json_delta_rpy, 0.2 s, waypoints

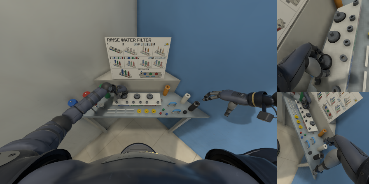R 345 -417 283, 0 0 -100, 79 62 0, 96, tips 15 -12 123, 21 106 124, 4 106 125, -13 107 122, -28 104 102. L 567 127 49, 0 0 -100, -69 72 0, 38, tips 15 -11 125, 16 -83 126, 6 -44 71, -10 -41 63, -22 -39 58. Base. Head 0 55. Camera 122 0 737, 57 0 -82, 0 -100 0

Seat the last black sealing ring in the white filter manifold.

{"right": {"position": {"x": 0.5, "y": 0.5, "z": 0.3}, "rotation": {"roll": -0.1, "pitch": 0.1, "yaw": -0.6}, "thumb": {"thumb_x": -0.2, "thumb_y": 0.1, "thumb_z": 0.0}, "index": {"index_x": 0.0, "index_y": -0.1, "index_z": 0.0}, "ring": {"ring_x": 0.0, "ring_y": -0.1, "ring_z": 0.0}, "little": {"little_x": 0.0, "little_y": -0.1, "little_z": 0.0}}, "left": {"position": {"x": 0.0, "y": 0.2, "z": 0.3}, "rotation": {"roll": 0.3, "pitch": 0.4, "yaw": 0.3}, "grip": 0.43, "thumb": {"thumb_x": 0.0, "thumb_y": 2.6, "thumb_z": 0.0}, "index": {"index_x": 0.0, "index_y": -1.3, "index_z": 0.0}, "middle": {"middle_x": 0.0, "middle_y": 0.0, "middle_z": -0.1}, "ring": {"ring_x": 0.0, "ring_y": 0.9, "ring_z": 1.3}, "little": {"little_x": 0.2, "little_y": 0.0, "little_z": -0.1}}, "base": {"forward": 0.0, "left": 0.0, "turn_left": -0.1}}
